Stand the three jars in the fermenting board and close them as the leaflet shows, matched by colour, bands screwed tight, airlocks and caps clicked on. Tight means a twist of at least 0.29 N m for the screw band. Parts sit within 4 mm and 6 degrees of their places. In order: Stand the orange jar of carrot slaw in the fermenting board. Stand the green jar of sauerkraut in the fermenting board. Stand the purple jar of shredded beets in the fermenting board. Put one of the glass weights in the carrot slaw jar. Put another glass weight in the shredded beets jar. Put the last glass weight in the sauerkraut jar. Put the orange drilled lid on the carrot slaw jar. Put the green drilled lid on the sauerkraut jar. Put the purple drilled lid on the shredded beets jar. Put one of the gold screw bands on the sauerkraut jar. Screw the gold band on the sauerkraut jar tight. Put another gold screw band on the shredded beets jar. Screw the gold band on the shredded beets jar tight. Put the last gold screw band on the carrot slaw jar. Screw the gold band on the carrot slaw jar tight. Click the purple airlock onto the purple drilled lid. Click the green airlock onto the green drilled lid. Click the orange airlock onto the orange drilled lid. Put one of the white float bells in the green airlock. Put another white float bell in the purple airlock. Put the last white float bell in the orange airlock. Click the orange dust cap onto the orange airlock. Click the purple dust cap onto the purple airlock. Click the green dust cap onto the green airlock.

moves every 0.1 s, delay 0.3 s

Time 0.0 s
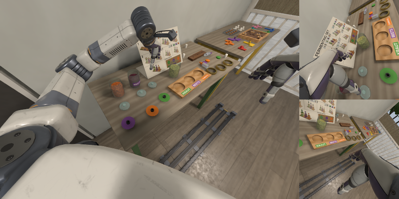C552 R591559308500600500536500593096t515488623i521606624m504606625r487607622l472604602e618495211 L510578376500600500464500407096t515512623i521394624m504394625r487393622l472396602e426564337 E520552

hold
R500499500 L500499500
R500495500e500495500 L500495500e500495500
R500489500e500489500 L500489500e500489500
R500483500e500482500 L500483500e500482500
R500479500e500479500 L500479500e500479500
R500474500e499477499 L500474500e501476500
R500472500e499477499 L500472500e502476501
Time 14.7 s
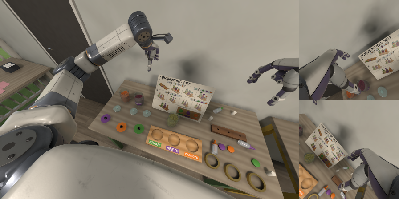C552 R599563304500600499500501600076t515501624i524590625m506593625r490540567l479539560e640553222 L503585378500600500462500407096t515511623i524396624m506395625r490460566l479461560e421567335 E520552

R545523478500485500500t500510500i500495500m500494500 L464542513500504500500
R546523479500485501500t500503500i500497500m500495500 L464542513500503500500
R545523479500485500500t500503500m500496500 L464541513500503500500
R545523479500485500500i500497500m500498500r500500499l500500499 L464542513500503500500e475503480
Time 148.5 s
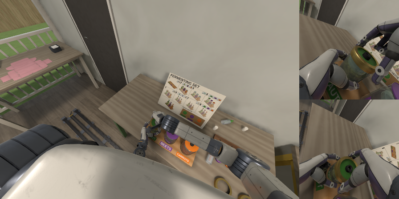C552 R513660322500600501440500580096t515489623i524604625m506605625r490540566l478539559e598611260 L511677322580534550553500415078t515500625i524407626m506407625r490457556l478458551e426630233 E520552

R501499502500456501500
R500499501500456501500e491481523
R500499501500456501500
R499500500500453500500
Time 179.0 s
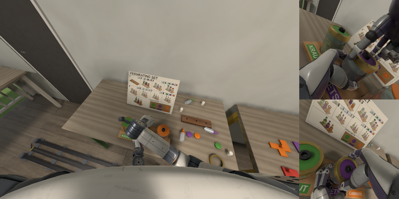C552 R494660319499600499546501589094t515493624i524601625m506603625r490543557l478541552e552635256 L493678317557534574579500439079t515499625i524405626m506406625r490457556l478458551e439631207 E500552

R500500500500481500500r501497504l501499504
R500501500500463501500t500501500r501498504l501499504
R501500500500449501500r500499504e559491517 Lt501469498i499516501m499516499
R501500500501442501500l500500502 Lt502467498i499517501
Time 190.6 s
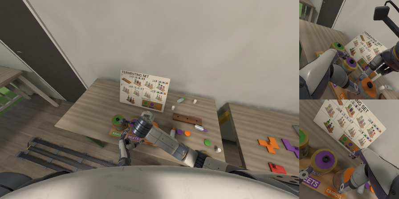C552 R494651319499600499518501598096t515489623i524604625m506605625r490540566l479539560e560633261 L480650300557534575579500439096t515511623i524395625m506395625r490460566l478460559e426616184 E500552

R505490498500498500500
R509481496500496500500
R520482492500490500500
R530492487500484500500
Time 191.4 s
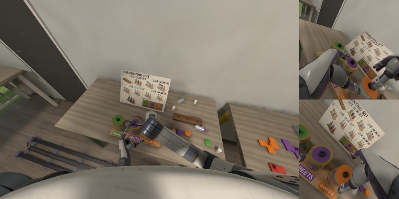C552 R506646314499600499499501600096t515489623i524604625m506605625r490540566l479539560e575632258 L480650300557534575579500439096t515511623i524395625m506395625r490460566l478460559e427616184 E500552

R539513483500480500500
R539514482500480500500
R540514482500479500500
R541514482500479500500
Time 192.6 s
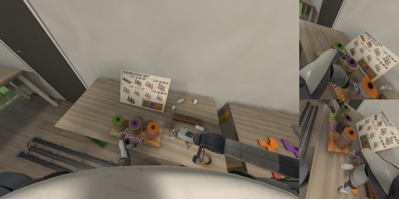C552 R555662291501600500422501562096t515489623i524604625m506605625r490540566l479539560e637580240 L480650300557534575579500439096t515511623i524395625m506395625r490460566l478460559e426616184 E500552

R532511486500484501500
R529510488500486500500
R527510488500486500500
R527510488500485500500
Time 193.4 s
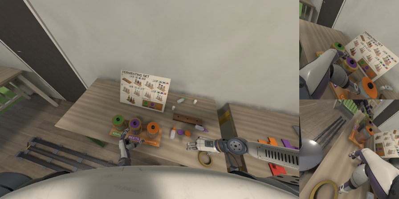C552 R578671281500600500403501526096t515489623i524604625m506605625r490540566l479539560e642562240 L480650300557534575579500439096t515511623i524395625m506395625r490460566l478460559e426616184 E500552

R529516487500484501500
R520515491500489500500
R510510495500494500500
hold
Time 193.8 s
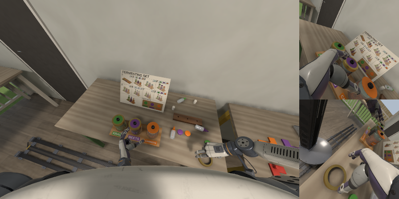C552 R591676275500600500400500503096t515489623i524604625m506605625r490540566l479539560e642562239 L480650300557534575579500439096t515511623i524395625m506395625r490460566l478460559e426616184 E500552

hold
R499502500
R499512500500500499500
R498522500
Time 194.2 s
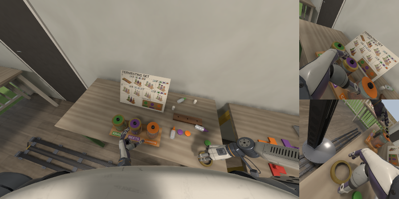C552 R594679273499600500400499497096t515489623i524604625m506605625r490540566l479539560e642563239 L480650300557534575579500439096t515511623i524395625m506395625r490460566l478460559e427616184 E500552

R498527500
R499524501e496518506
R500515500
hold
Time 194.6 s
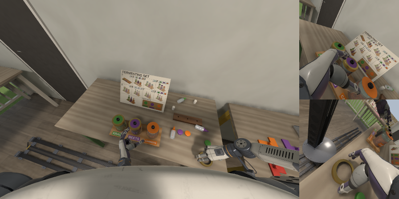C552 R593686273500600500400500497096t515489623i524604625m506605625r490540566l479539560e641570240 L480650300557534575579500439096t515511623i524395625m506395625r490460566l478460559e426616184 E500552

hold
hold
hold
Rt500509501i500488501m500488500
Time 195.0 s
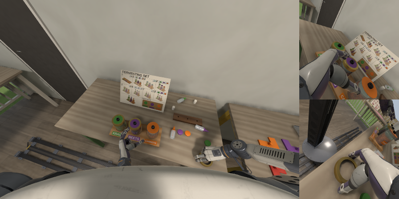C552 R593689273500600500400500497096t515489623i524604625m506605625r490540566l479539560e640572242 L480650300557534575579500439096t515511623i524395625m506395625r490460566l478460559e427616184 E500552

hold
Rt500508501i500489500m500488500
Rt500501500i500504499m500495500
Rt500507501i500501500m500499500l500500499
Rt500513502i499497501m500497500r500500498l501501498
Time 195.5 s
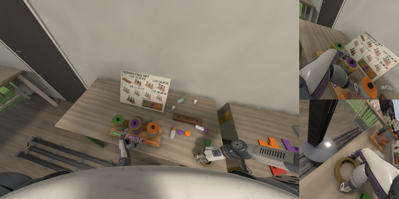C552 R593689273500600500400500497085t515495624i524595626m506595625r490540566l479539560e640572242 L480650300557534575579500439096t515511623i524395625m506395625r490460566l478460559e427616184 E500552

Rt500518502i499492501m500494500r500500497l501500497
Rm500491500l501500497
Ri500492501r500500497l501500497
Rr500500497
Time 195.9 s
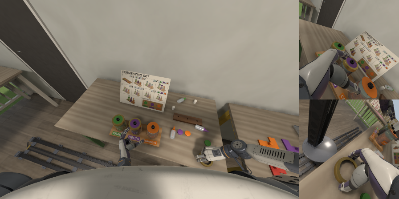C552 R593689273500600500400500497083t515498624i524596626m506596625r490540565l479539559e640572242 L480650300557534575579500439096t515511623i524395625m506395625r490460566l478460559e426616184 E500552

Rl500500498
Rr500500497l500500498
R499496501 L502495500
R496489502r500501497l500501498 L505487499
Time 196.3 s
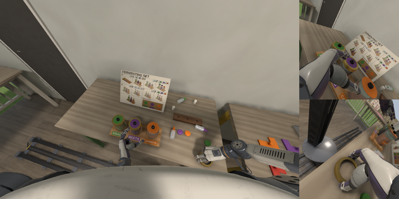C552 R593689273500600500400500497082t515498625i524596626m506596625r490540561l480539555e640572242 L480650300557534575579500439096t515511623i524395625m506395625r490460566l478460559e427616184 E500552

R487481507500498499500 L513496497
R475475512500496500500 L522520496e505510512
R464472518500494500500r499501499l500501499 L527543495e501519525
R457471521500492500500 L525554496e502521529
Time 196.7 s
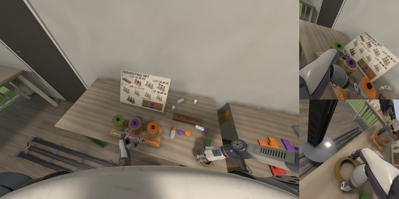C552 R591686274501600500400501497082t515498625i524596626m506595625r491541558l479540553e640570242 L482647299557534575579500439096t515511623i524395625m506395625r490460566l478460559e428616183 E500552

R453473523500492500500 L521556499
R453474523500492500500r500501499l500501499 L518554505
R453475523500492501500 L521542516
R453476523500492501500 L528522532
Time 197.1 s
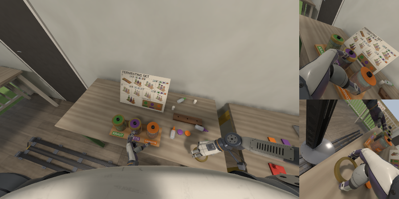C552 R578676281501600500401501488082t515498625i524596626m506595625r490542557l478541552e640571245 L491664298557534575580500439096t515511623i524395625m506395625r490460566l478460559e431623193 E500552

R452476523499492501500 L531507539
R452476524499492500500 L527501536
R452476524500491500500 L517500523
R451476523500491500500e476520541 L508499511
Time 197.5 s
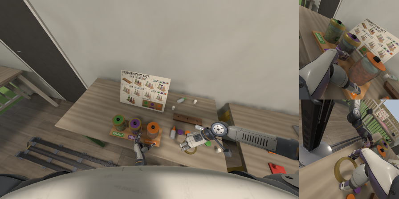C552 R559666290500600500403500477082t515498625i524596626m506595625r490542556l478542551e636580255 L500677306557533575580500439096t515511623i524395625m506395625r490460566l478460559e442631205 E500552

R452476522500492500500
R452476523500492500500
R451477524500491501500
R451480524500491500500
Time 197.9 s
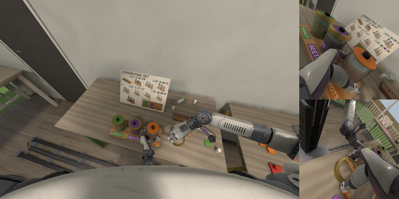C552 R540657300500600500406500466082t515498625i524596626m506595625r490542556l478542551e626589270 L507677314557534575579500439096t515511623i524395625m506395625r490460566l478460559e447632209 E500552

R451487524500492500500
R451496523500492500500
R461508518500493500500
R477518510
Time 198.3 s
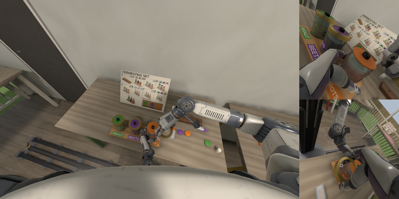C552 R521648309500600500411500455082t515498625i524596626m506595625r490542556l478542551e610594288 L507677314557534575579500439096t515511623i524395625m506395625r490460566l478460559e447632209 E500552

R492520504501488501500
R499513501501469501500
R501504500501453501500e465492526
R499500501500447500500
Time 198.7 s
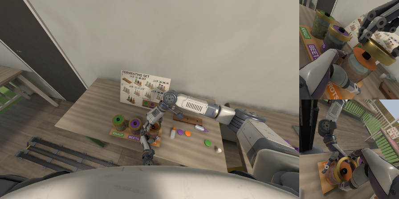C552 R508653316500600499417500445082t515498625i524596626m506595625r490542556l478542551e598598295 L507677314557534575579500439096t515511623i524395625m506395625r490460566l478460559e447632209 E500552

R499499500500446499500
R499499500500446499500 L499500500
R501499500500446499500
R501500499500446499500e460478521
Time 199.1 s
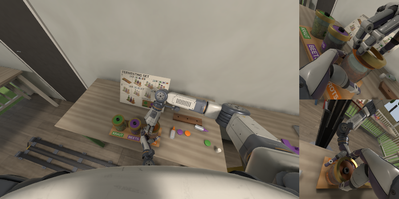C552 R508654316499600500461500408082t515498625i524596626m506595625r490542556l478542551e583595305 L507677314557534575579500439096t515511623i524395625m506395625r490460566l478460559e447632209 E500552

R500500499500446500500e463469522
R500499501500446500500e467467519
R500499501500457499500
R500500500500476499500
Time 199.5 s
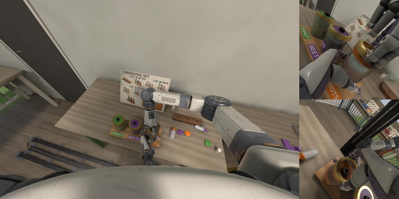C552 R508654316500600500533500406082t515498625i524596626m506595625r490542556l478542551e568587313 L506677314557534575579500439096t515511623i524395625m506395625r490460566l478460559e447632209 E500552

R501500499
hold
hold
R500504499504501503500
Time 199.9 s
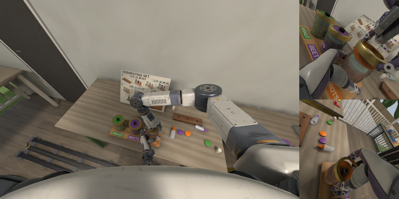C552 R508654316500600500574500432082t515498625i524596626m506595625r490542556l478542551e562582316 L507677314557534575579500439096t515511623i524395625m506395625r490460566l478460559e447632209 E500552

R501507498507501505500
R502508498506500504500e510498500
R501506499
R499504501
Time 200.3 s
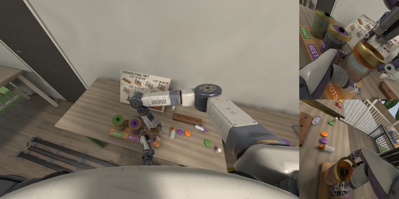C552 R508655316498600503573504432082t515498625i524596626m506595625r490542556l478542551e564582315 L507677314557534575579500439096t515511623i524395625m506395625r490460566l478460559e447632209 E500552

R497503502
R497503502499500499500
R498504501497500497500
R499505501496500496500
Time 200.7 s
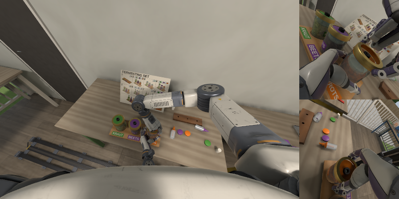C552 R508657316495600507573508432082t515498625i524596626m506595625r490542556l478542551e564582316 L506677314557534575579500439096t515511623i524395625m506395625r490460566l478460559e447632209 E500552

R499505501496500496500
R500503500497500497500
R500501500
hold
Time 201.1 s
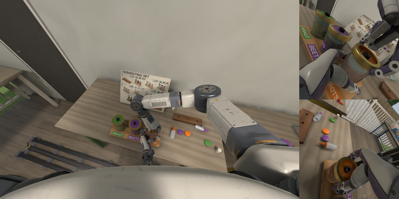C552 R508659316499600503573503432082t515498625i524596626m506595625r490542556l478542551e560584315 L507677314557534575579500439096t515511623i524395625m506395625r490460566l478460559e447632209 E500552

hold
R500501501501522500500t501522501i498488501m501487500 Lt500492501i500513501m500513501
R500501501501545500500t501528500i498485501m500484499r500501500
R500502501501558501500t501529499e535513491 Lt500493501i500505500
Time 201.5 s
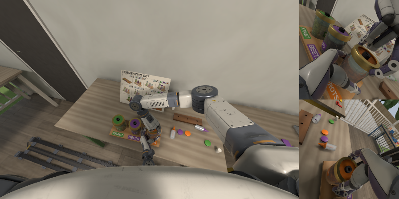C552 R508659316501600501573500432082t515498625i524596626m506595625r490542556l478542551e559584315 L507677314557534575579500439096t515511623i524395625m506395625r490460566l478460559e447632209 E500552

R501502501501560501500m500483499 Lt500495500i500497500m500499500
R501501501501559502500 Lt500496500i500496500
R501501500501559502500t501526500m500484499e549510483 Lt500496500
R500501501502559501500t502524500i499486501m500485499 Lt500494501i500505501m500505500
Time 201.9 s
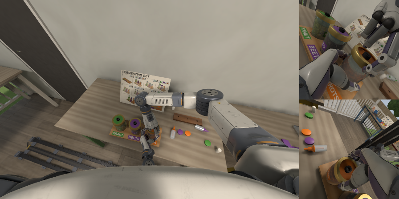C552 R508659316502600501524501403081t515500625i524596625m506596625r490543556l478542551e571588312 L506677314557534575579500439084t515503625i524404625m506405626r490460566l478460559e447632209 E500552

R500501501502560501500t502523500i499487501 Lt501478500i499514501m500513499r500500497l501500498
R501502501502559501500t501522500i499488501m500486499 Lt502463497i499521501m500521498
R501502500502559501500t500521501m500487500e546502472 Lt502459496i499521501m500521498r500500497l501500497
R501501500502559501500t500520501e540507468 Lt502460495i499521501m500522498r500500497
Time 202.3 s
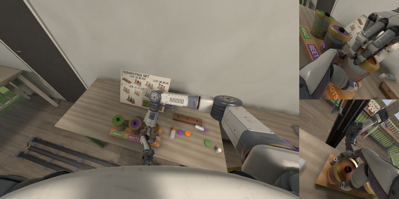C552 R508659316502600500447501415081t515499624i524596626m506595625r490543556l478542551e590592304 L507677314557534575579500439081t515499625i524403626m506404626r490460566l478460559e447632209 E500552

R500501499502559501500t500519501i498489501m500488500e530527456 Lt502462496i499520501m500521498r500500497l501500498
R500501499502558501500e516549441 Lt502462495i499520500r500500497l500500498
R501501500502558500500t500521501m500488500e503554438 Lr500500497l500500498
R501502500502558500500
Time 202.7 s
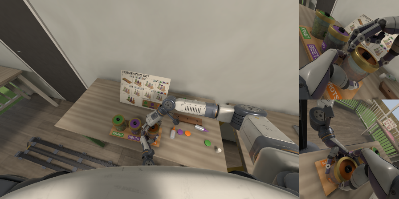C552 R508660316501600500402501479082t516499625i524595625m506595625r490543556l478542551e605597291 L507677314557534574579500439078t515498625i524405626m506405625r490460562l479460556e447632209 E500552

R501502500502559500500 Lt502463496i499519501m500520498r500499497l500499498
R501501500501559500500t501522500i499488501m500487499 Lt502466497i499518501m500519498l500499498
R500501501501559499500 Lt501468498i499516501m500517499
R500501501501560499500 Lt501469498r500499499l500499498
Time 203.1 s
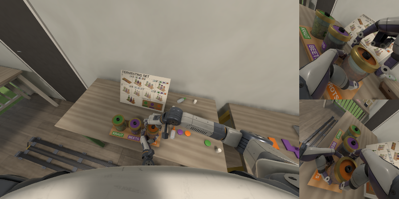C552 R508660316500600500416500555082t515498624i523595625m506595625r490543556l478542551e603616269 L507677314557534574579500439078t515498625i524405625m506405625r490460559l479460554e447632209 E500552

R500501500502560499500 Lt501470498i499515501
R501501500501560499500t501520501i499491501m500490500e434524478 Lt501469498i499516501r500498499l500499499
R500501500501557499500t500517501i499492501m500491500e436516489
R500500500501540499500t500515501i499493501m500492500
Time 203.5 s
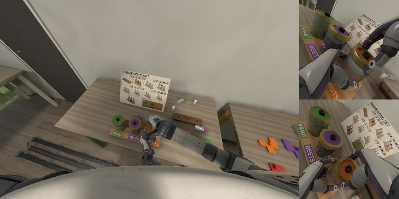C552 R508660316500600501491499600082t515498624i524595625m506594625r490543556l478542551e583631254 L507677314557534574579500439078t515498625i524405625m507405625r490459557l478459551e447632209 E500552

R500500499501519499500
Rt501514501i499493501
Rt502515501
Rm500491500 Lt502468498
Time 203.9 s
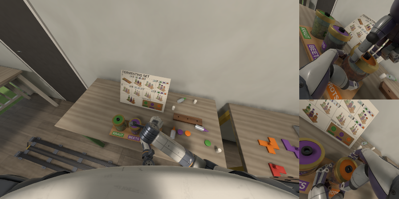C552 R508660316501600501545498590082t514498624i524595626m506595625r490543556l478542551e565635251 L507677314557534574579500439078t515498625i524405626m507406625r490458556l478458551e447632209 E500552

Rt500508501i500496501m500495500
Rt499501500i500499500m500499500
Rt499498500i500502500m500502500
R501500500t499496500i500504500m500504500
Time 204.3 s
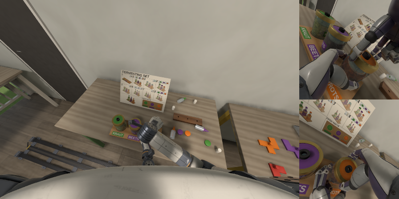C552 R508660316501600501545498589085t515496624i524596625m506596625r490543556l478542551e565636251 L507677314557534575579500439078t515498625i524405626m507406625r490458556l478458551e447632209 E500552

Rt500492499i500506500m500509500r500499502l500499501
Rt500492499r500498503l501498503
R501499500500497500500t500496499i500504499r500497505l501497504
R501500500500492500500t500499500r500499506l501499505
R501501500499480500500r500499505l500499504
R500501500499463500500r500500504e545490511
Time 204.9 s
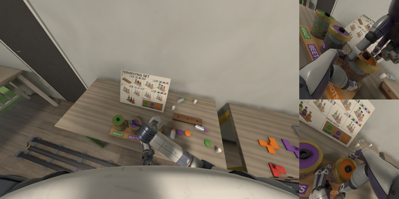C552 R508660316501600501544498590096t515488623i524603625m506605625r490541559l479540554e565635251 L507677314557534575579500439078t515498625i524405626m507406625r490458556l478458551e447632209 E500552

R501500500499450500500t500501500l500500502
R501500500499444500500r500500502
R501500500499444500500l500500502e560468528
R500500499499443500500
